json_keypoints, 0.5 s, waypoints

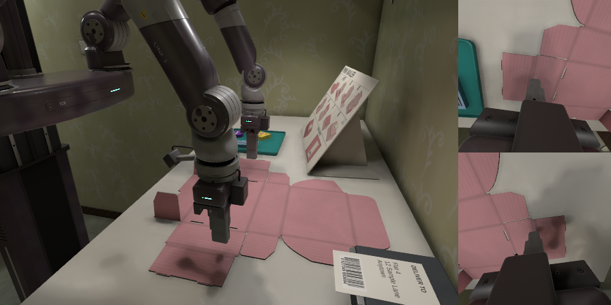R 510 -167 48, -1 6 -100, -2 -100 -6, 0. L 487 201 51, -1 -8 -100, -1 -100 8, 0. Base. Camera 647 -552 365, -27 89 -37, 96 28 -3
{"right": {"points": [511.5, -173.9, 167.8, 509.9, -157.1, 48.6, 509.6, -177.0, 47.4]}, "left": {"points": [487.2, 210.7, 170.7, 486.5, 190.9, 52.0, 486.7, 210.8, 50.3]}, "base": [0.0, 0.0, 0.000]}

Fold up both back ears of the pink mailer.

{"right": {"points": [559.5, -176.1, 134.0, 558.4, -165.6, 14.1, 558.0, -185.8, 14.0]}, "left": {"points": [561.5, 214.3, 133.1, 561.7, 204.4, 13.1, 561.9, 224.9, 13.2]}, "base": [0.3, 0.4, 0.000]}
